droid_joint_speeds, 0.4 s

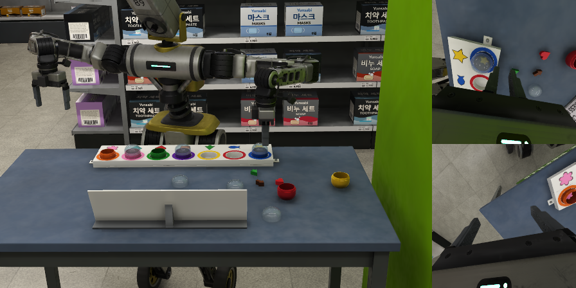R joints 143 77 -126 122 -73 98 -135, 331 -329 173, 1 0 -100, 4 100 0, 110. L joints 105 99 -96 120 93 -99 -53, 295 436 102, -1 -1 -100, 96 28 -1, 22. Torso joints 374. Base. Camera 1926 822 779, -88 -30 -38, -31 95 -2

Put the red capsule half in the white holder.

[0.00, 0.00, 0.00, 0.00, 0.00, 0.00, 0.00, 0.00, -0.14, -0.58, 0.01, -1.01, -0.02, 0.12, -0.44, 0.44, 0.000, 0.000, 0.000, 0.000]
